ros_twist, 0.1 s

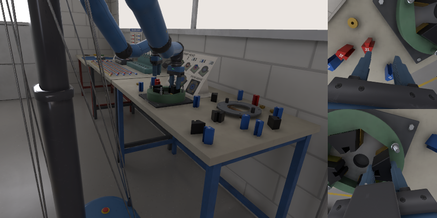R 560 151 98, 0 0 -100, 26 -96 0, 37. L 588 400 129, 0 0 -100, -83 -55 0, 48. Base. Camera -223 -827 402, 55 76 -34, 82 -57 4

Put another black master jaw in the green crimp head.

right_twist: {linear: {x: 0.000, y: 0.000, z: 0.000}, angular: {x: 0.00, y: 0.00, z: 0.00}}
right_gripper: {position: 0.026}
left_twist: {linear: {x: 0.000, y: 0.000, z: 0.000}, angular: {x: 0.00, y: 0.00, z: 0.00}}
left_gripper: {position: 0.048}
cmd_vel: {linear: {x: 0.000, y: 0.000}, angular: {z: 0.00}}
